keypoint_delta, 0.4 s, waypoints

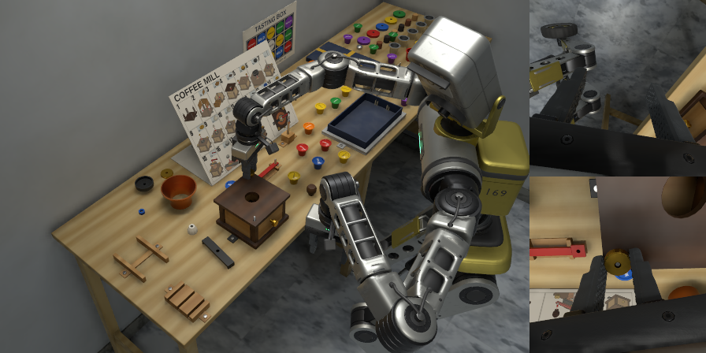R -42 1022 1066, 0 100 0, -47 0 -88, 25. L 146 957 730, 0 100 0, -91 0 41, 63. Base. Camera 1140, 0 70 71, 100 0 0

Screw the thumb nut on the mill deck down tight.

R500501500498500464502500537 L500500500
